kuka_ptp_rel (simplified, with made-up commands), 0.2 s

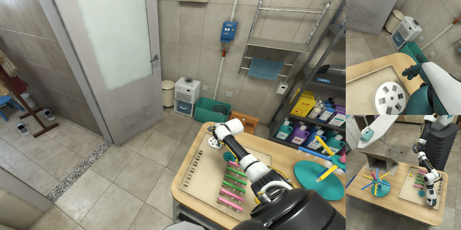R joints 7 39 70 27 -47 21, 445 -572 73, 0 0 -100, 88 -47 0, 94, tips 15 -8 124, 24 102 125, 6 102 125, -10 41 66, -21 39 59. Torso joints 440. Base. Head -30 42. Camera 64 -48 790, 64 -37 -67, -50 -87 0

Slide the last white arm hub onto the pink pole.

PTP_REL {A1 0.14, A2 -0.06, A3 -0.35, A4 0.07, A5 0.19, A6 -0.23}
GRIP(94.1)
